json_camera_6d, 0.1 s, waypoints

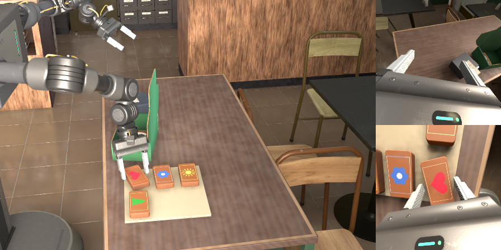R -178 160 1571, 14 97 21, -90 22 -39, 72. L -265 -363 2027, 82 58 4, -35 55 -76, 110. Base. Camera 1824, 0 -86 -50
{"right": {"position": [-0.178, 0.160, 1.571], "rotation": [0.420, 0.138, -0.897, -0.897, 0.215, -0.386], "gripper": 0.072}, "left": {"position": [-0.265, -0.363, 2.027], "rotation": [0.460, -0.608, -0.647, -0.350, 0.546, -0.761], "gripper": 0.110}, "base": [0.000, 0.000, 0.000]}

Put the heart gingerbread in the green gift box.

{"right": {"position": [-0.176, 0.166, 1.572], "rotation": [0.420, 0.137, -0.897, -0.896, 0.220, -0.386], "gripper": 0.072}, "left": {"position": [-0.265, -0.363, 2.027], "rotation": [0.459, -0.608, -0.647, -0.350, 0.546, -0.761], "gripper": 0.110}, "base": [0.001, 0.000, 0.001]}
